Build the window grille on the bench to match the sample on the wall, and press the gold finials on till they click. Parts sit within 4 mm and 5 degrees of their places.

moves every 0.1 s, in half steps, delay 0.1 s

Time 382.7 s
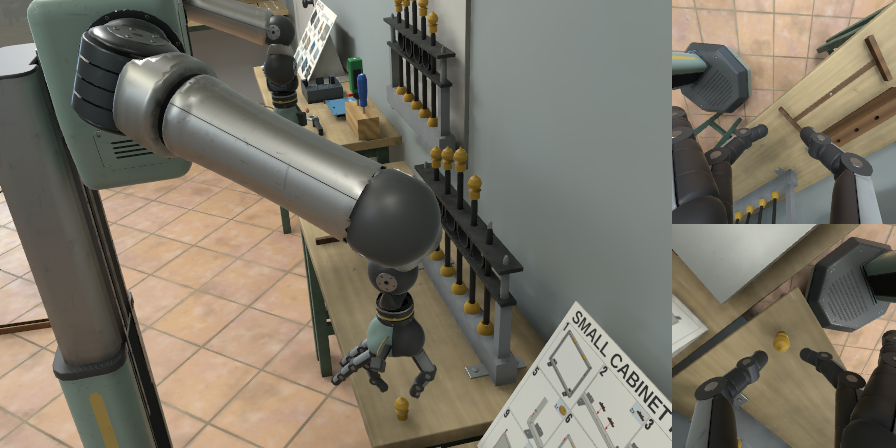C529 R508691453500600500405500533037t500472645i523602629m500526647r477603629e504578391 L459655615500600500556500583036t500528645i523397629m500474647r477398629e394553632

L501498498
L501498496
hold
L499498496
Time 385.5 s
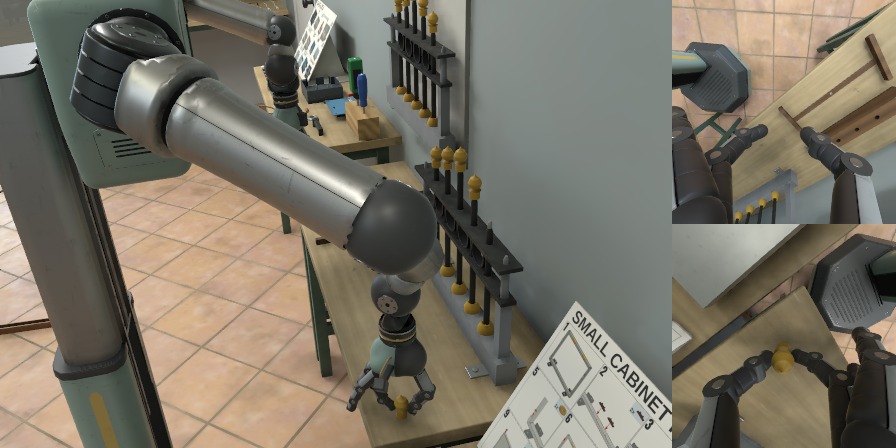C529 R509699453500600500405500533018t500480644i523579644m500515646r477583643e504581394 L459655615500600500556500583036t500528645i523397629m500474647r477398629e395552633

R521422519
R533416529500502500500
R539416535499504502500
R543414538499504502500e530454532
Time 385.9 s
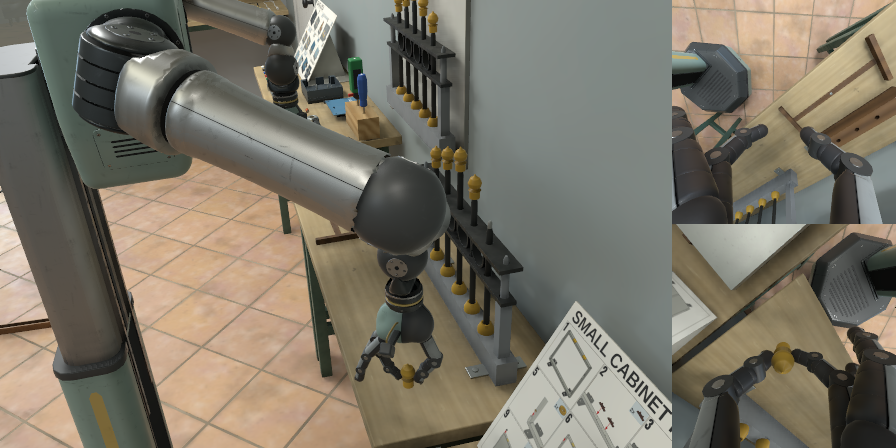C529 R514682458500600500406500534018t500480644i523577645m500515646r477581644e508572395 L459655615500600500556500583036t500528645i523397629m500474647r477398629e395552633

R544414539500504500500
R543416538500504500500
R541418538500504500500
R543416538500504500500e528432546
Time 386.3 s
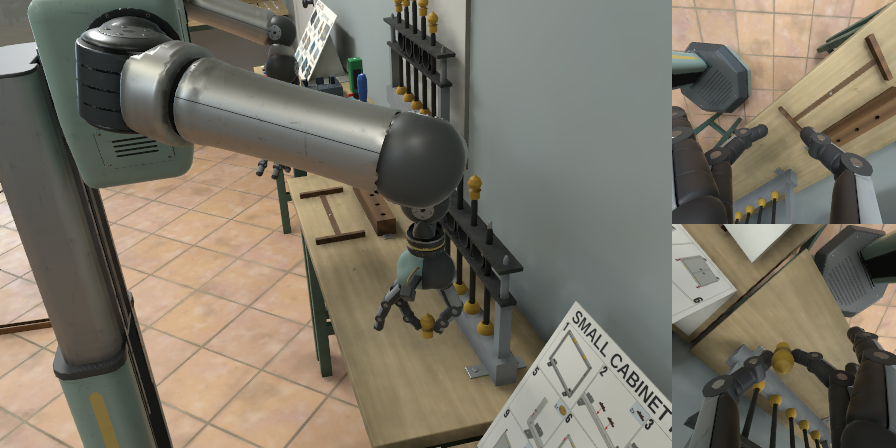C529 R523666466500600500407500537018t500480644i523577645m500515646r477581644e512565400 L459655615500600500556500583036t500528645i523397629m500474647r477398629e395552633

R543416538e528410553
R544412539500504500500e521408548
R541418536e512422550
R545416537500504500500e507422550
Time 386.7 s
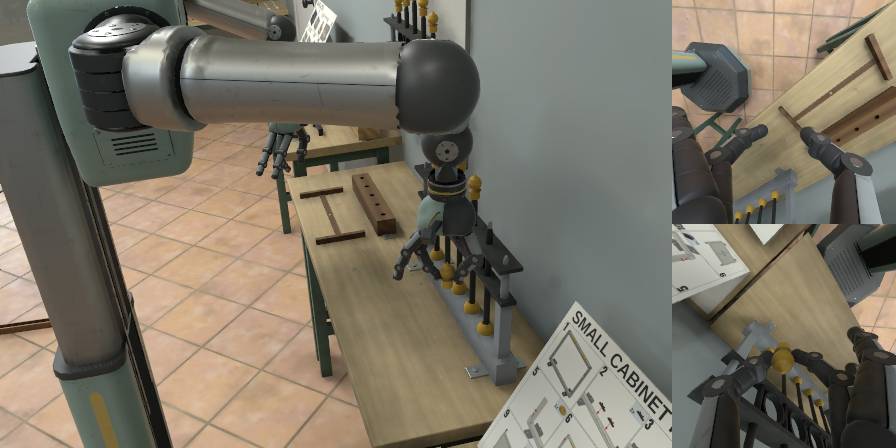C529 R532648475500600500408500539018t500480644i523577645m500515646r477581644e517548409 L459655615500600500556500583036t500528645i523397629m500474647r477398629e395552633

R548420540500504500500e504430554
R554432548500504500500e502438568
R559448552500506500500e501456578
R551462545
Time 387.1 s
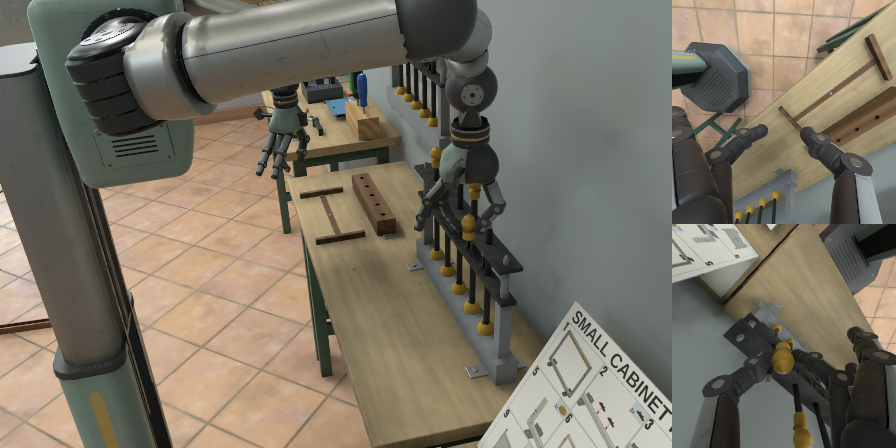C529 R543631485500600500409500542018t500480644i523577645m500515646r477581644e517532421 L459655615500600500556500583036t500528645i523397629m500474647r477398629e395552633

R535478530
R517490514501502498500
hold
R497498495
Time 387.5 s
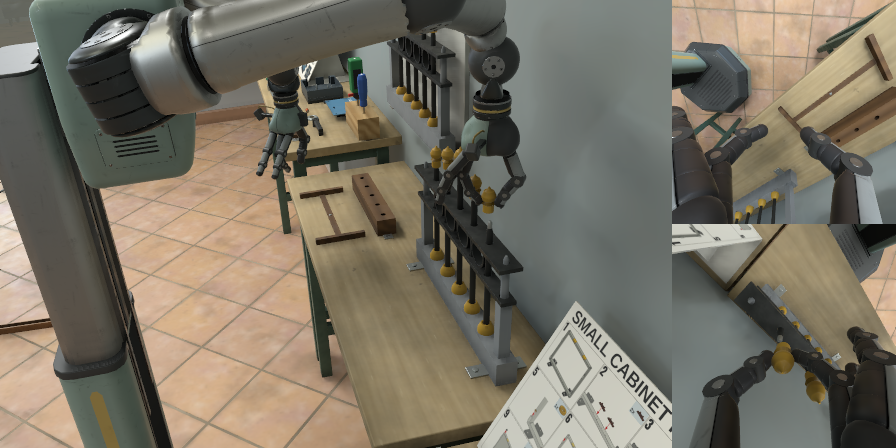C529 R552626493500600500411500545018t500480644i523577645m500515646r477581644e517529431 L459655615500600500556500583036t500528645i523397629m500474647r477398629e394553633

hold
hold
L498500499
R499504496t500517493i500504499m500476489r500501499
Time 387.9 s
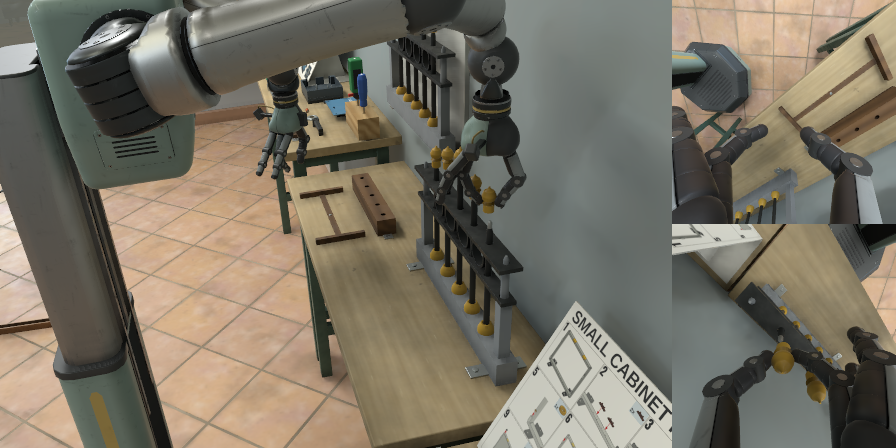C529 R552626493500600500411500545018t500480644i523577645m500515646r477581644e517529431 L459655615500600500556500583036t500528645i523397629m500474647r477398629e394553633

R501510490t500526487m500463478
R500514487t500530484i500502499m500458472r500500499
R499514491i500498500m500457472r500498501
R497512495i500498501r500497501
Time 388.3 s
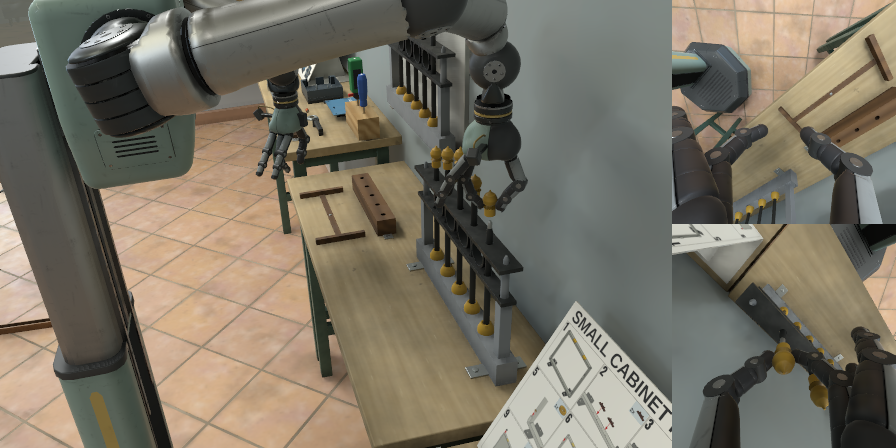C529 R552629492500600500411500545016t500482643i523580644m500515646r477581644e518531431 L459655615500600500556500583036t500528645i523397629m500474647r477398629e394553633

R499508497i500498501
R499508497r500498501
R497510497
R497508497
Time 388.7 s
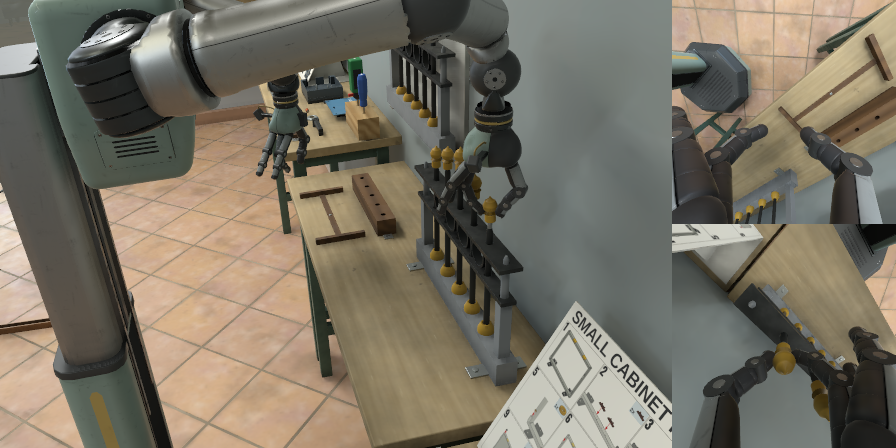C529 R552631492500600500411500545015t500482643i523579645m500515646r477578645e518532431 L459655615500600500556500583036t500528645i523397629m500474647r477398629e394553633

hold
hold
hold
hold
hold
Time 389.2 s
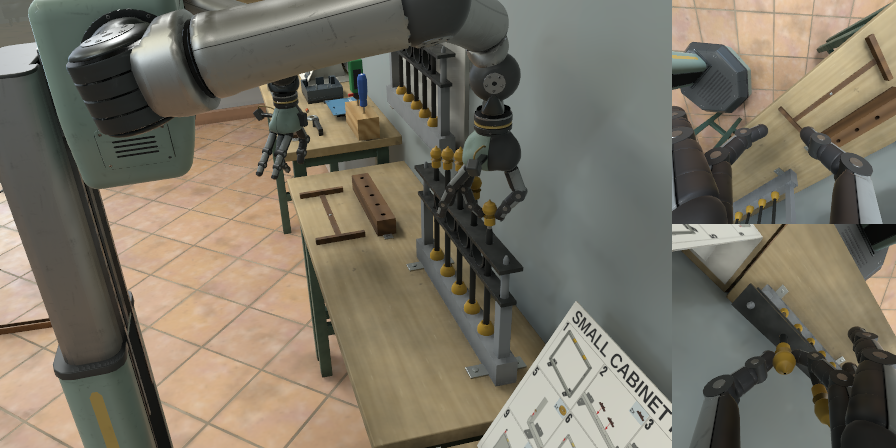C529 R552632491500600500411500545015t500482643i523578645m500515646r477578645e518533431 L459655615500600500556500583036t500528645i523397629m500474647r477398629e394553633

R497498495
hold
hold
R497504497
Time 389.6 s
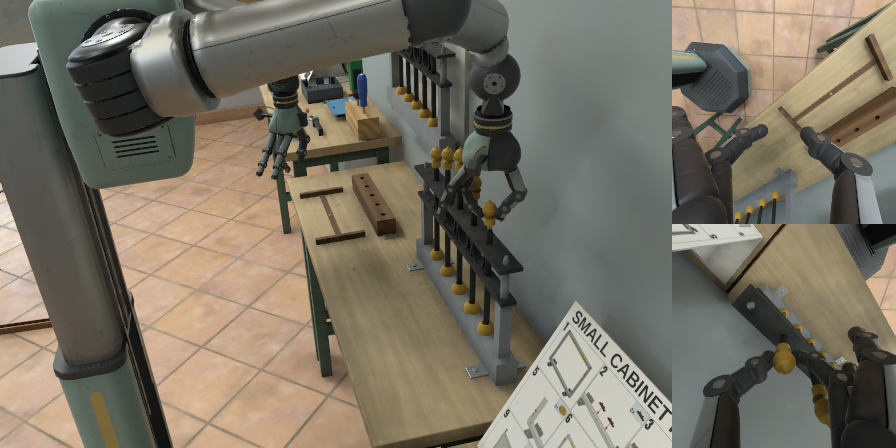C529 R552632491500600500411500545015t500482643i523578645m500515646r477578645e518533431 L459655615500600500556500583036t500528645i523397629m500474647r477398629e394553633

R497512497
R497518495
R497518495
R497514495
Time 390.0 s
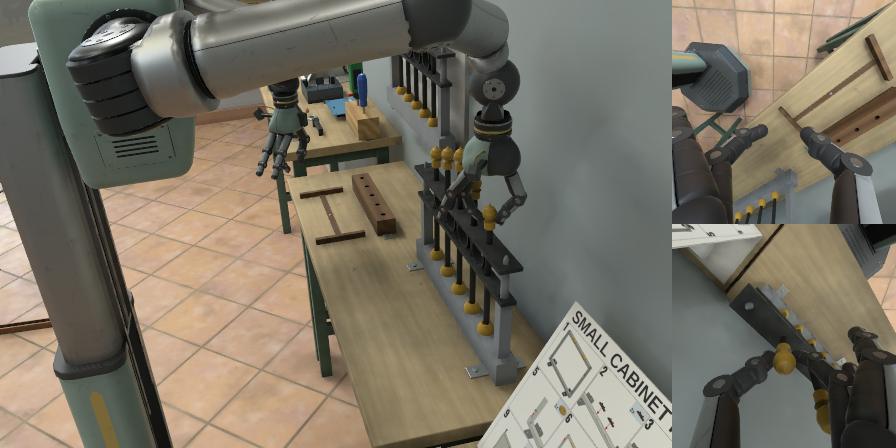C529 R552634491500600500411500545015t500483643i523578645m500515646r477578645e518534431 L459655615500600500556500583036t500528645i523397629m500474647r477398629e394552633

hold
hold
hold
R497506495t500514495m500475489
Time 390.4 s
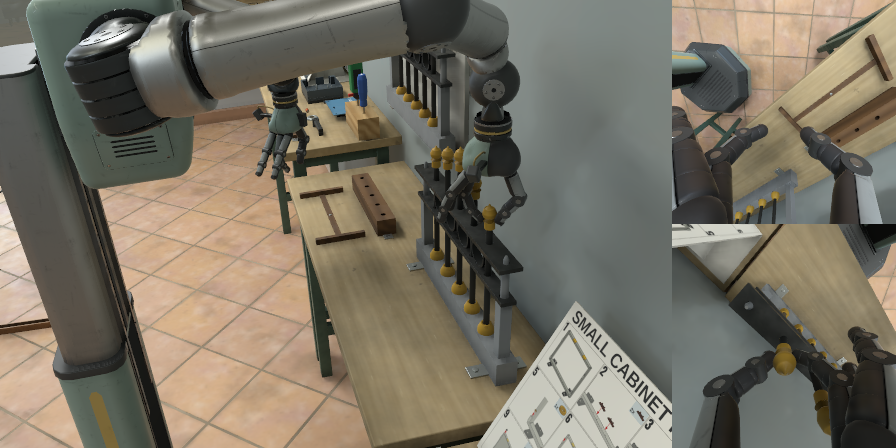C529 R552634492501600500411500545015t500483643i523578645m500515646r477578645e518534431 L459655615500600500556500583036t500528645i523397629m500474647r477398629e395552633

R495500494t500499500m500499500
R497500495m500500501
R497500495m500501500
Rt500500499
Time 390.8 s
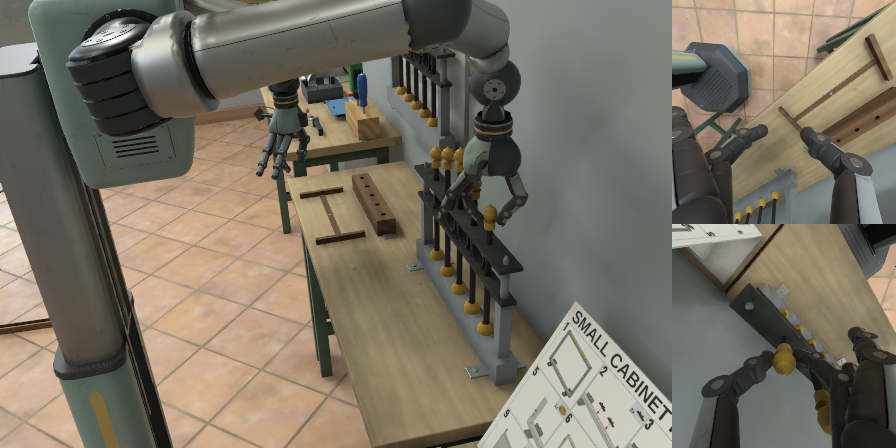C529 R552634491500600500411500545019t500481643i523578645m500518647r477578645e518534431 L459655615500600500556500583036t500528645i523397629m500474647r477398629e395553633

R495494496t500499500m500500499
R496476499t500495500i500502499m500504499r500502499
R494456498t500490501i500512493m500509499r500513493
R473444494t500488501i500517491m500510499r500514492
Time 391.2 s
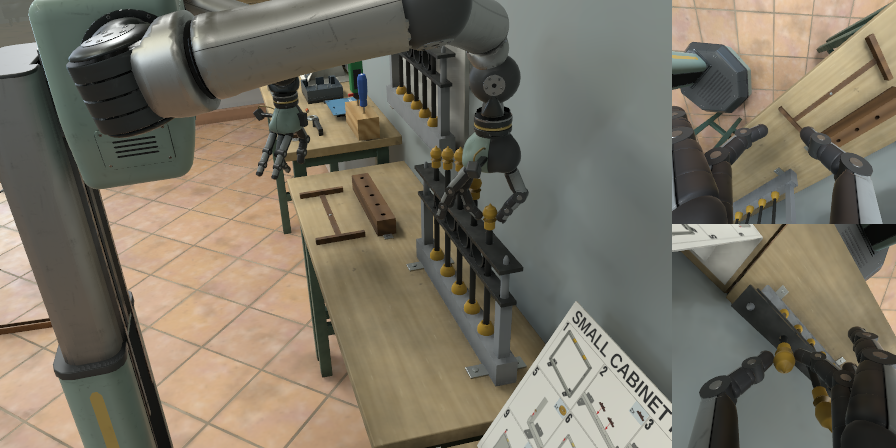C529 R552631491500600500411500545024t500478643i523579645m500520646r477579645e518533430 L459655615500600500556500583036t500528645i523397629m500474647r477398629e394553633

R447446488t500493501i500516490m500506500r500514492e490460472
R421460484t500498501i500513490m500502501r500513491e487456467
R402476480499500502500t500501501i500505496r500511492e486462464
R393484480i500509492r500508494e488474465
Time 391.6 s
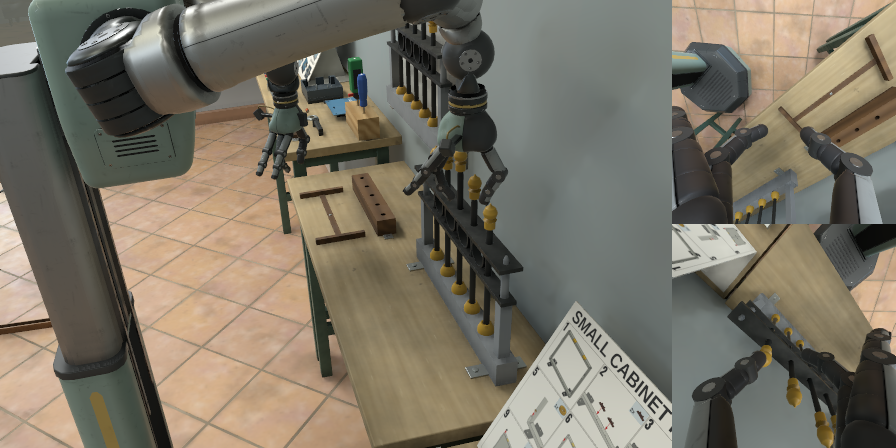C529 R539621489501600500411501545040t500470645i523595636m500527646r477596635e516525424 L459655615500600500556500583036t500528645i523397629m500474647r477398629e394552633

R399486481i500508493e491486468
R417488483t500501500i500504496e493490475
R445492487i500504496r500502498
R471496493r500502498
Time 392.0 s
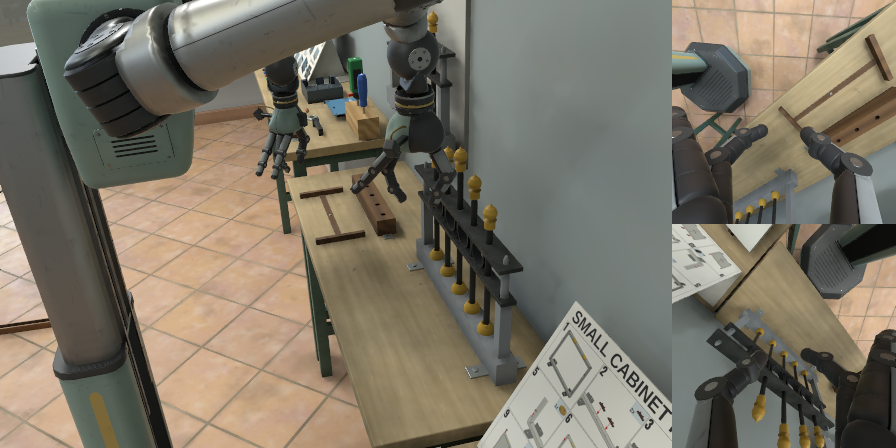C529 R520619485501600500411501545038t500471645i523600632m500527647r477601631e514520416 L459655615500600500556500583036t500528645i523397629m500474647r477398629e395552633

R489498496i500502498
hold
hold
hold
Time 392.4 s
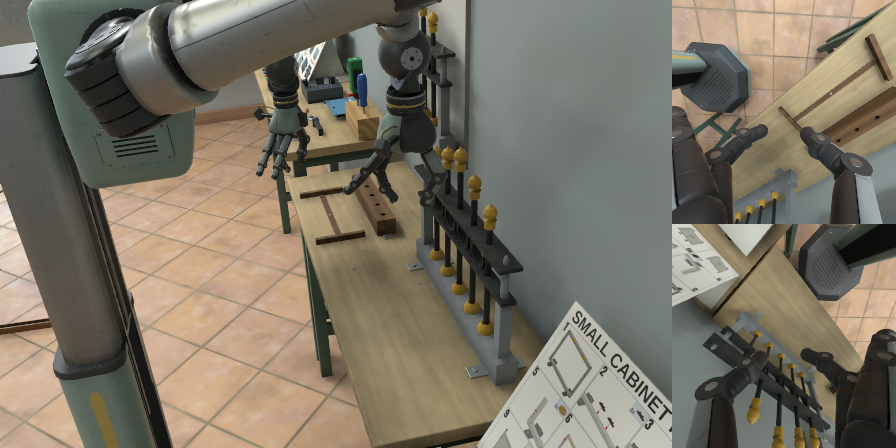C529 R518618485500600500411500545038t500472645i523598633m500527647r477601631e513520416 L459655615500600500556500583036t500528645i523397629m500474647r477398629e395552633

Ri500503498
hold
Ri500504496r500503497
Ri500503497
hold
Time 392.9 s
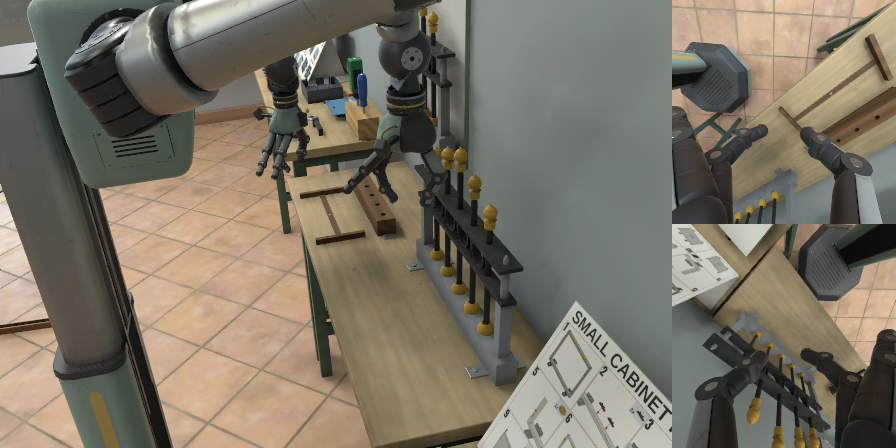C529 R518618485500600500411500545038t500472645i523600631m500527647r477601631e513520416 L459655615500600500556500583036t500528645i523397629m500474647r477398629e395552633

hold
hold
hold
hold
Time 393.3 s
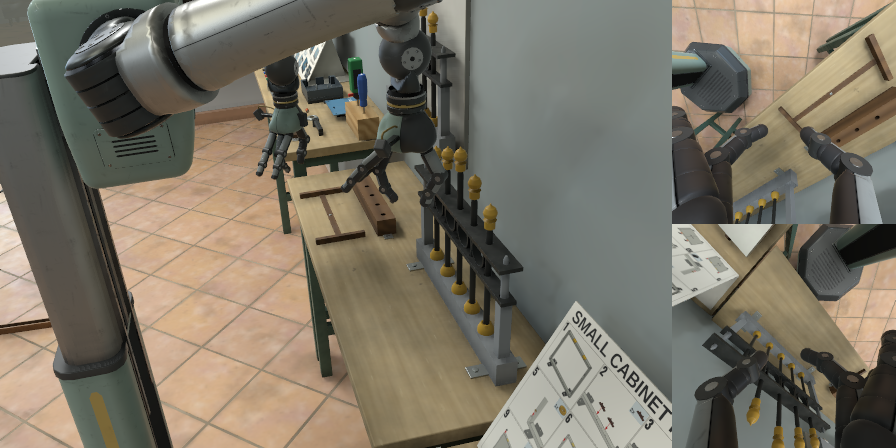C529 R518618485500600500411500545038t500472645i523602629m500527647r477601631e513520416 L459655615500600500556500583036t500528645i523397629m500474647r477398629e395552633

hold
hold
hold
hold
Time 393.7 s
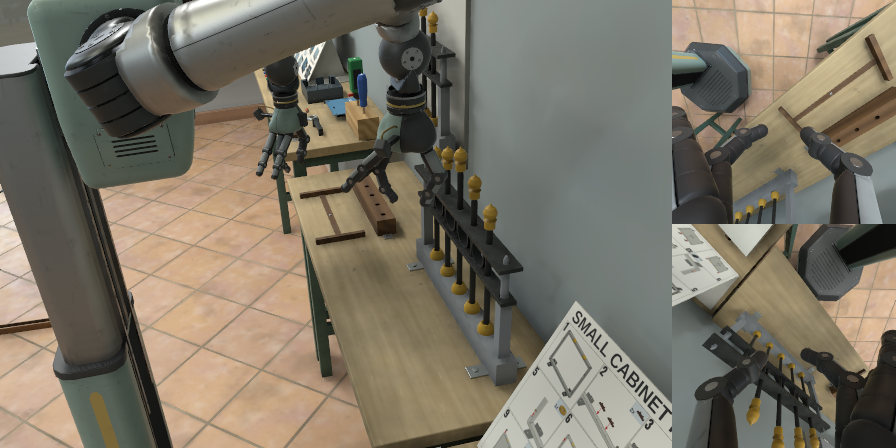C529 R518618485500600500411500545038t500472645i523602629m500527647r477601631e513520416 L459655615500600500556500583036t500528645i523397629m500474647r477398629e395552633

done
